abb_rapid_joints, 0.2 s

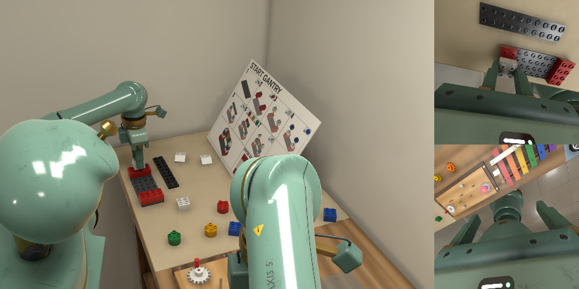R joints 138 27 -85 105 -99 126 -141, 403 -83 319, 0 0 -100, 0 -100 0, 110. L joints 124 125 -100 96 120 -120 28, 197 678 55, 0 0 -100, 28 -96 0, 30. Torso joints 215. Base. Camera 304 -441 821, 9 84 -54, 99 -10 1
T_ROB_R: MoveAbsJ [137.8,27.2,-84.6,105.3,-99.1,125.9,-141.3], vmax, fine, tool0;
T_ROB_R: g_MoveTo 110.0;
T_ROB_L: MoveAbsJ [124.2,125.4,-100.5,95.8,119.7,-119.9,28.1], vmax, fine, tool0;
T_ROB_L: g_MoveTo 30.3;
Set_torso [214.6];
Set_base [0.0,0.0,0.0];

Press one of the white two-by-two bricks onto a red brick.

T_ROB_L: MoveAbsJ [124.5,125.4,-100.9,95.5,119.3,-119.5,27.7], vmax, fine, tool0;
T_ROB_L: g_MoveTo 1.4;
